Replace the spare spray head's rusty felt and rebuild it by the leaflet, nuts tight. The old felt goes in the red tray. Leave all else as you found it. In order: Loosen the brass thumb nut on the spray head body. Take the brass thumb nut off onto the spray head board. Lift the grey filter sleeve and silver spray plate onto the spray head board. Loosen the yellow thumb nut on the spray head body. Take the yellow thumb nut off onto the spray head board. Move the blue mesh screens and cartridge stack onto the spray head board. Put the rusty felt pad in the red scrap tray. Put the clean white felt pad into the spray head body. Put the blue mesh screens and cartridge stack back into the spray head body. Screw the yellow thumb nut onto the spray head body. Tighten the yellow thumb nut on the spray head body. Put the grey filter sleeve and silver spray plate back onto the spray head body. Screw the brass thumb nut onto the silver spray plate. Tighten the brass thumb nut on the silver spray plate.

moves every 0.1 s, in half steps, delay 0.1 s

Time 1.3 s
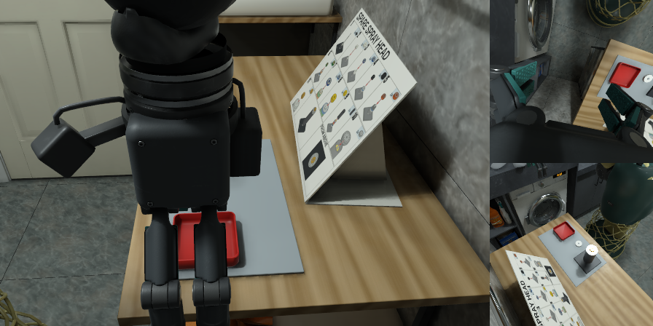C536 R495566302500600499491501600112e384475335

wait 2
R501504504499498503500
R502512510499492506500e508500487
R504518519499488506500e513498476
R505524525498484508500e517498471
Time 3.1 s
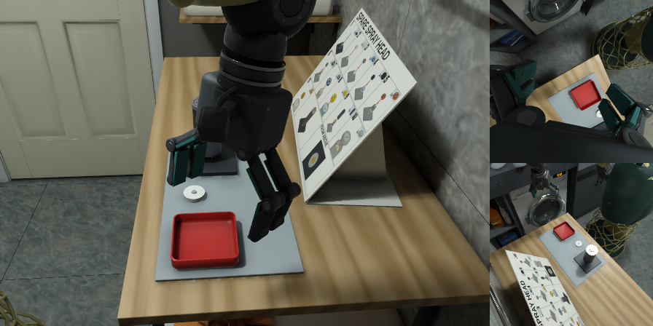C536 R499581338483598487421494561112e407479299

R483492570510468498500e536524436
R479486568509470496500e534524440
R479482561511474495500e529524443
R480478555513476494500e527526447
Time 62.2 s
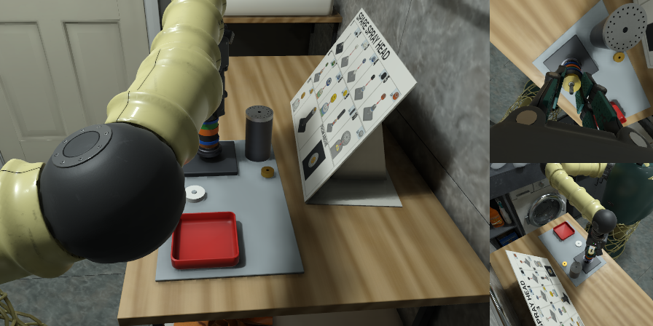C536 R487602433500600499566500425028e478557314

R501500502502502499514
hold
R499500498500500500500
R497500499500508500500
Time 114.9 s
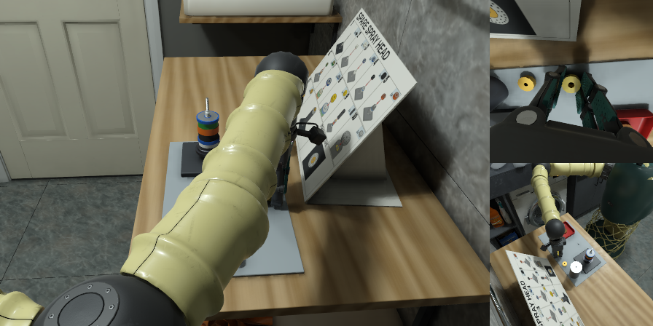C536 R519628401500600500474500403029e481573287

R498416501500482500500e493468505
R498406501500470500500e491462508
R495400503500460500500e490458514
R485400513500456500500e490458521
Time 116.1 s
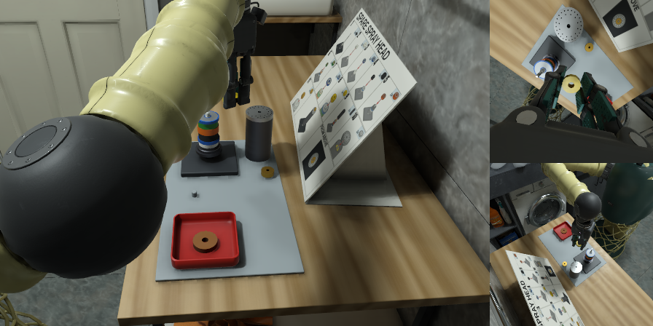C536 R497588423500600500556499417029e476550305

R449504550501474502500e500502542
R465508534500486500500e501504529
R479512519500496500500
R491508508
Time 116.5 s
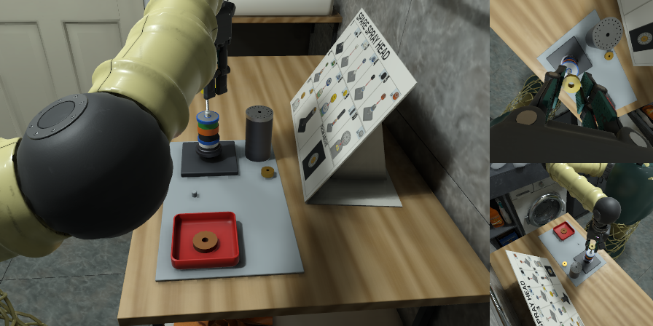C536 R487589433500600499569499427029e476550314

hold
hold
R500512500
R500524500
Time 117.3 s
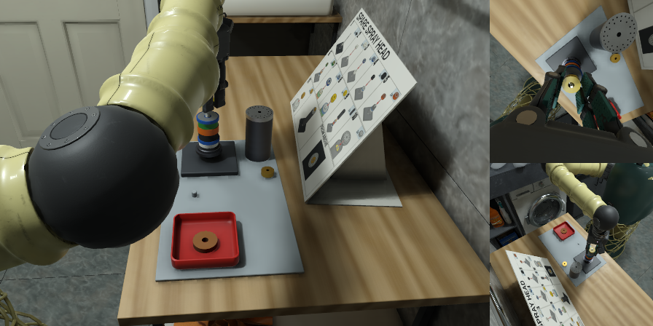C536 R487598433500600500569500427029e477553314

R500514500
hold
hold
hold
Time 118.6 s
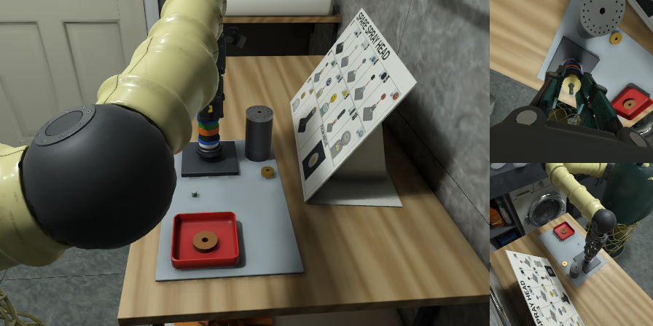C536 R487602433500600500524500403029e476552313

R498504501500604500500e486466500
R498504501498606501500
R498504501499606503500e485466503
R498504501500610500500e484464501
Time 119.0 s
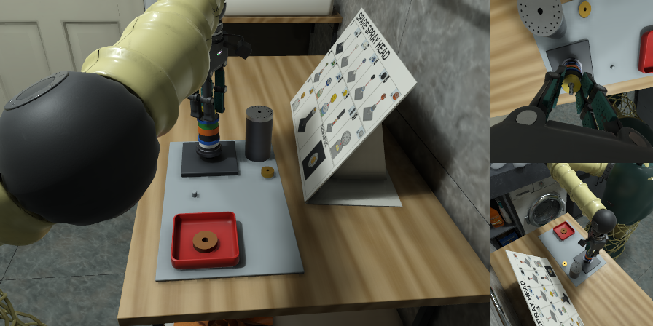C536 R487602433500600500449500414029e473544313

R498504501500608500500
R499504503501608502500e477460506
R499504503500610500500e477460509
R499504503498610501500
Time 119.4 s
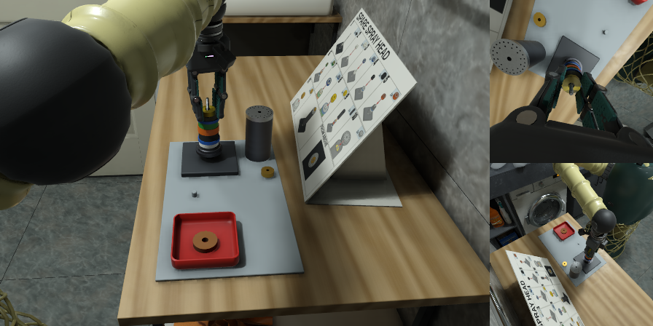C536 R487602433500600500402500479028e469536314

R499504503499608503500e474456511
R499504503501608502500e472460512
R499504503501612502500e467456516
R499504503498612501500e465454520
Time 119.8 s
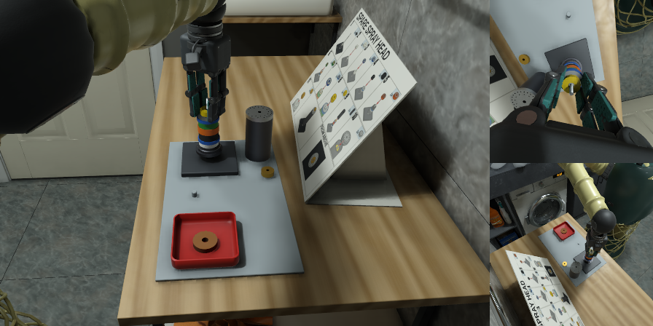C536 R487602433500600500418500557028e463526316

R499504503498612501500
R499504503501612502500e458450524
R499504503500614500500e455452526
R499504503500614500500
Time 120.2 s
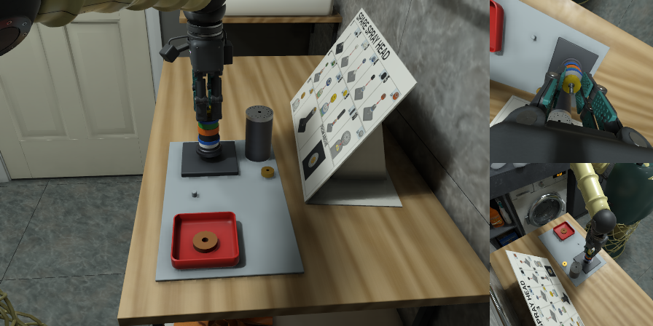C536 R487602433500600500490500599028e454515321

R499504503500614500500e448454534
R499504503500608500500
R499504503501584502500
R499504503500554500500e473480521
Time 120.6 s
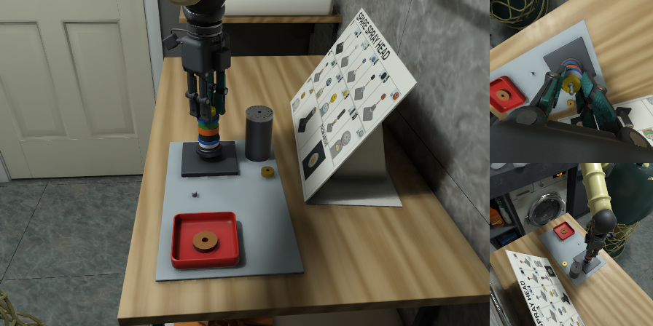C536 R487602433500600500568500574028e443505328

R499504503500528500500
hold
hold
R498504501500500500515
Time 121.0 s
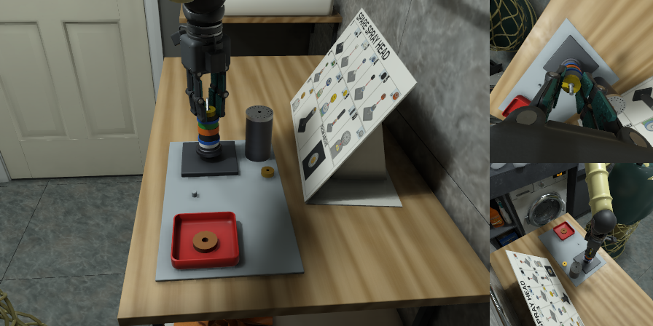C536 R487602433500600500585500553028e439502330

R498504501500500500514
hold
R500498500
R502498499500492500500
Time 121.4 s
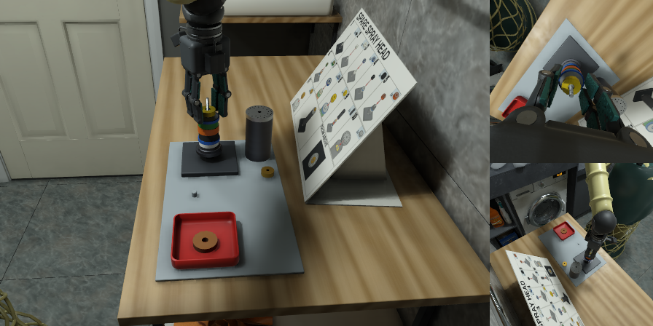C536 R487603433500600500585500553043e439502331

R500500500500452500500
R500500500500412500500e548536467
R502498499500394500500
R502498499500390500500e554548465
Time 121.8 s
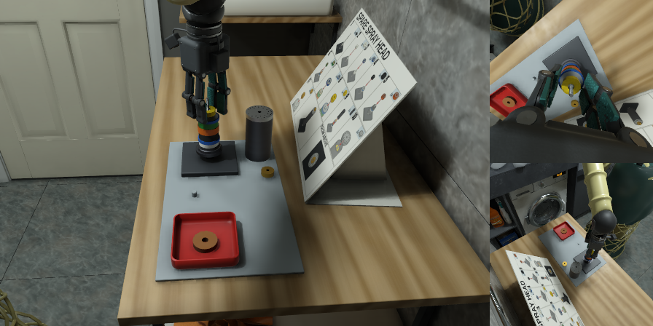C536 R487603433500600500562500579043e444506327

R498498501499390498500e553550468
R500500500500390500500
R500500500500390500500e545550476
R500500500502392499500
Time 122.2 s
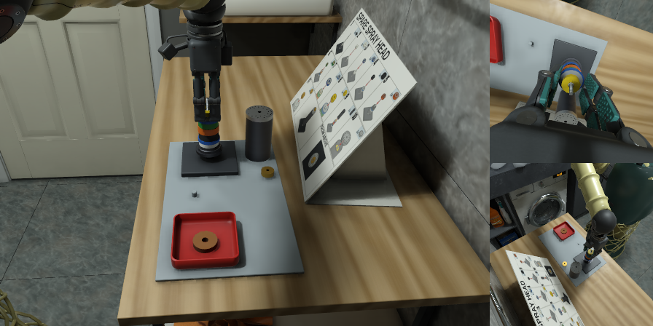C536 R487602433500600500483500598043e455516320

R498500501500392500500e538550481
R498500501499392498500
R500500500499390498500e532550487
R500500500500390500500
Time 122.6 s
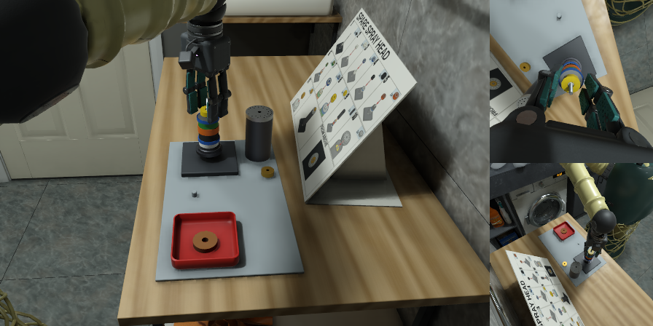C536 R487602433500600500416500554043e463526316

R500502500500390500500e529548489
R500500500500390500500
R500500500500394500500e523544494
R500500500502396499500e523544494
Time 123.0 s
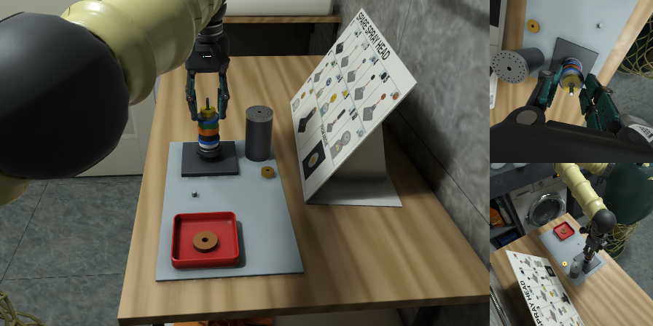C536 R487602433500600500403500474043e469536314

R500500500502394499500e521542495
R498498501499396498500e517536500
R498500501499396498500
R500500500500396500500e514536500
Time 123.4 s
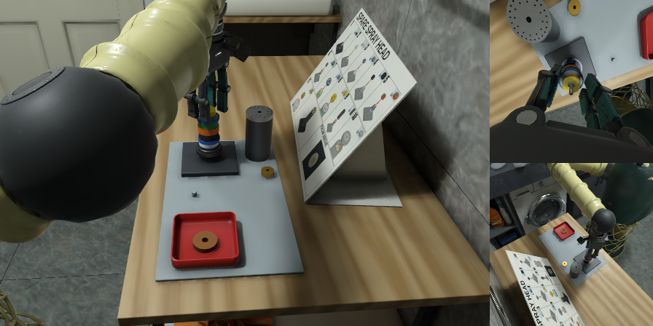C536 R487602433500600500451500413043e474546313

R500500500500396500500
R500500500500396500500e513534501
R498500501500406500500e512532504
R498500501502422499500
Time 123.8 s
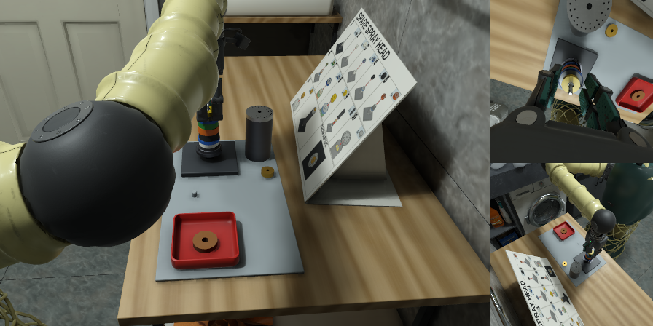C536 R487602433500600500527500404043e477553313

R500500500502444499500e506516501
R500498500499464498500
R500500500499482498500
R498500501500494500500
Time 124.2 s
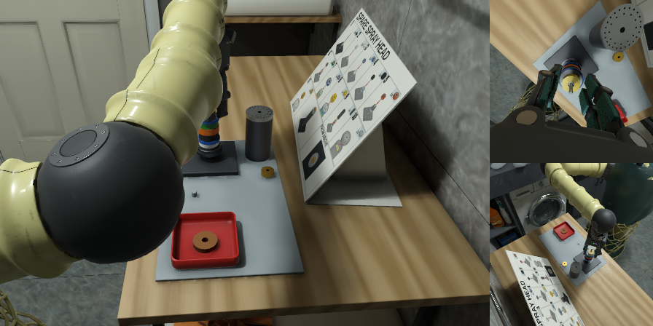C536 R487602433500600500566500425043e478556314

hold
hold
R500502500500500500477
hold
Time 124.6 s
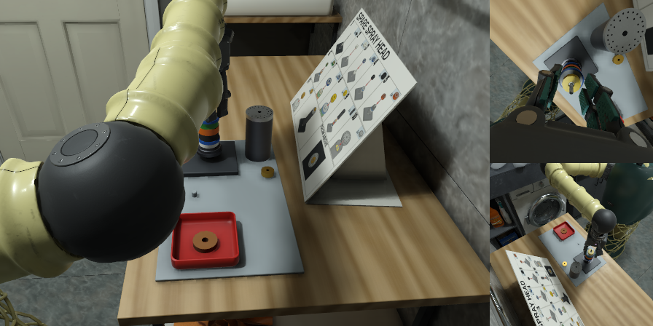C536 R487602433500600500569500427043e478556314

hold
hold
hold
R500500500500528500500e498496501
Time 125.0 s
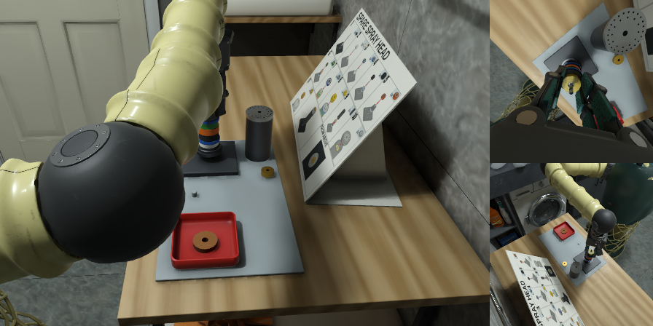C536 R487602433500600500569500427028e478557313

R500500500498570501500e494484499
R500500500498594501500e491474501
R500500500500602500500e489468498
R500500500500604500500e487466499
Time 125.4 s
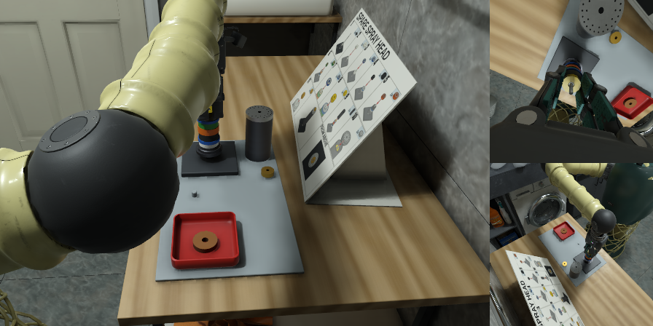C536 R487602433500600500522500403028e477554313

R500498500498604501500
R500498500498604501500e484464501
R500498500498606501500
R500498500498606501500e482464503
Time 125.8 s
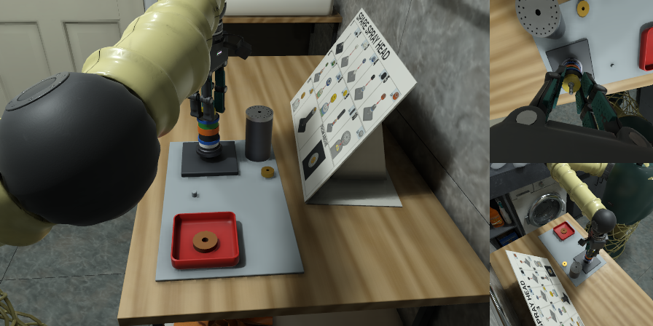C536 R487602433500600500446500416028e474546313

R500498500498608501500
R500498500499608503500e479460505
R500498500499608503500e480462506
R500498500499608503500e479460508
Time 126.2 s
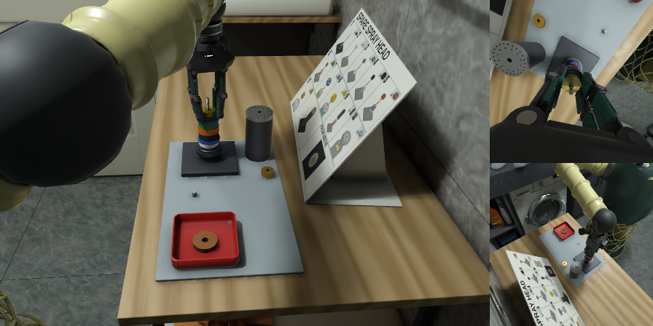C536 R487602433501600500402501481028e469537314

R500498500501608502500e474458508
R500498500501610502500e471456511
R500500500501610502500e470456513
R500500500501612502500
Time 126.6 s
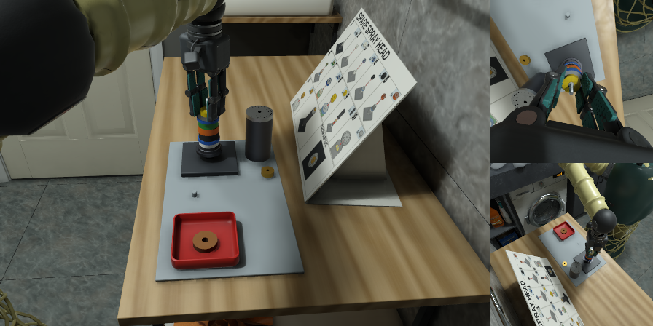C536 R487602433501600500419501559028e464527316

R500500500501612502500e464452518
R500500500501614502500e464456518
R500500500501614502500
R500500500501614502500e454452525
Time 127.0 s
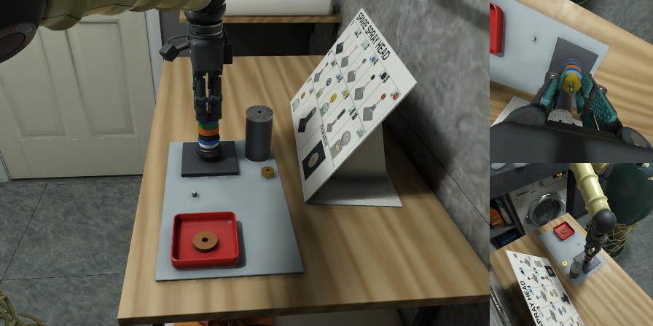C536 R487602433500600500491500600028e456517320

R500500500500614500500
R500500500500614500500e448454534
R500500500500596500500
R500500500500568500500
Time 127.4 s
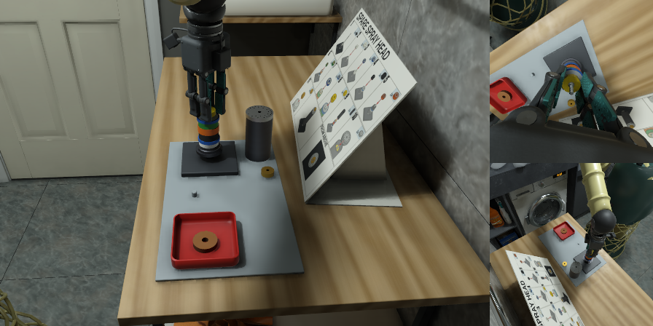C536 R487602433500600500569500572028e445506326

R500500500498538501500
R500500500498514501500
hold
hold
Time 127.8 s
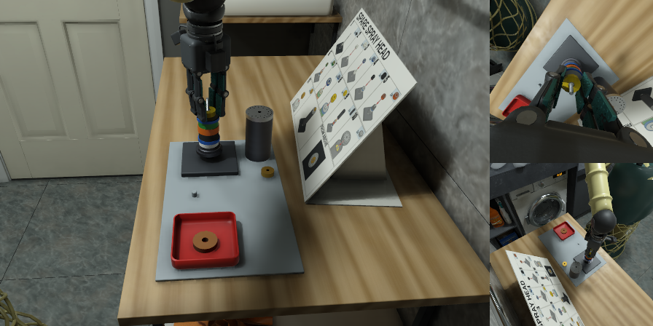C536 R487602433500600500584500554028e439502330

R500500500500500500514
Re507504495
hold
hold
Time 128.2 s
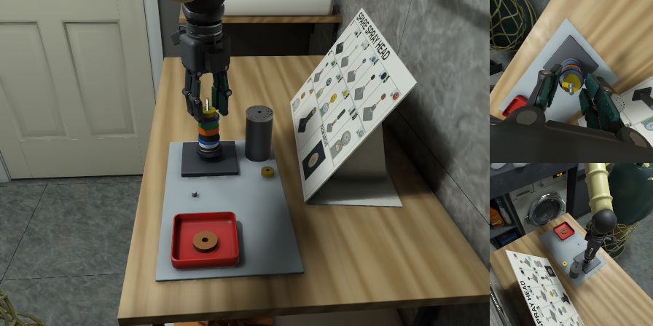C536 R487602433500600500585500553042e440502330

R498498501500490500500
R498498501500450500500
R500500500500408500500e549538469
R502502499500392500500
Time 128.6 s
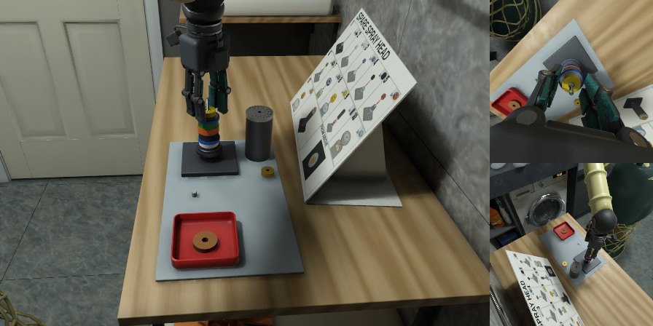C536 R487602433500600500568500573042e442504328

R502500499500392500500e553548468
R498498501499390498500e552552469
R500500500499390498500
R500502500500390500500e543550478
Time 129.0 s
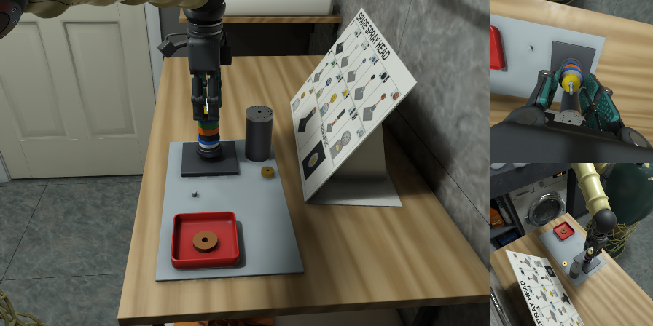C536 R487602433500600500492500600042e453514321

R500500500500390500500
R500502500500390500500e539552483
R500500500500392500500
R500500500500390500500e532550487
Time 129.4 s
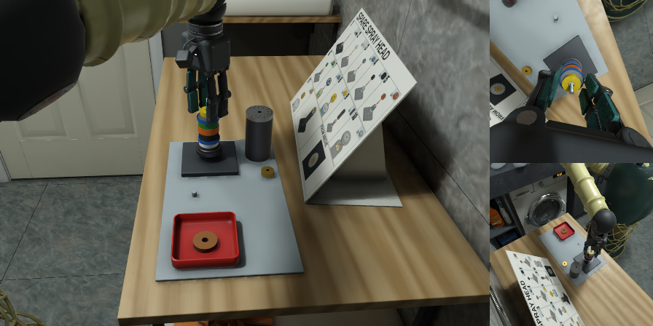C536 R487602433500600500421500561042e462525316

R498500501502390499500
R498502501502390499500e529548492
R500500500499390498500e527548493
R500502500499392498500
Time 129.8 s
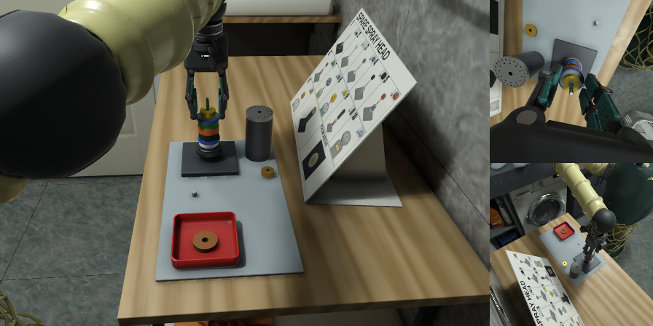C536 R487602433500600500401500483042e469535314

R498500501500394500500e520540498
R498500501500396500500
R500502500500396500500e518540497
R498500501500394500500
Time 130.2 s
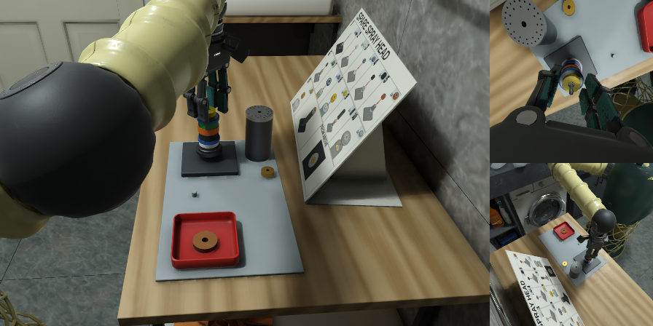C536 R487602433500600500443500418042e473544313

R500500500502396499500e516538501
R500500500502396499500e516538501
R500502500499396498500e514536503
R498500501499406498500
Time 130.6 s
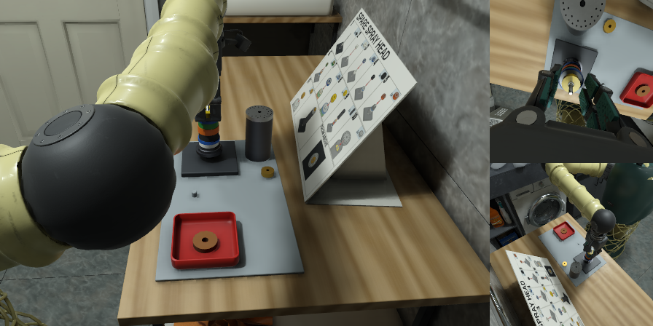C536 R487602433500600500519500402042e477552313

R498500501500422500500e507522503
R500498500500446500500
R500502500500466500500
R498500501500482500500
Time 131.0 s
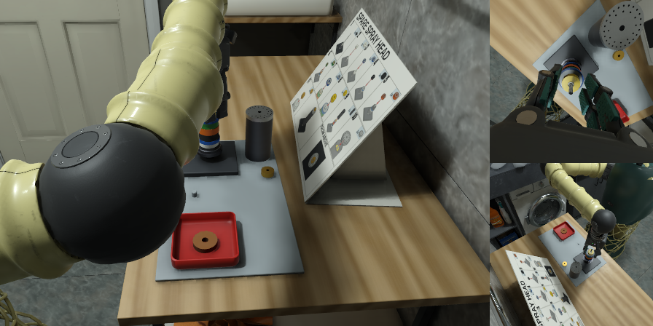C536 R487602433500600500565500424042e478557314

hold
hold
R500500500500502500477
hold
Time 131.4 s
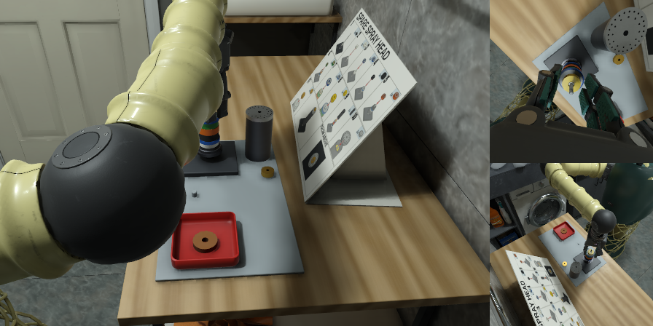C536 R487602433500600500569500427042e478557314

hold
hold
hold
R500500500500530500500e500498500
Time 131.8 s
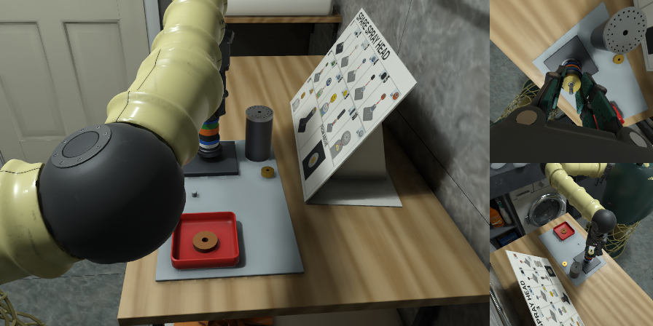C536 R487602433500600500568500427028e478557314

R500500500500572500500
R500500500500598500500e491474497
R500500500500604500500
R500500500500604500500e489470498
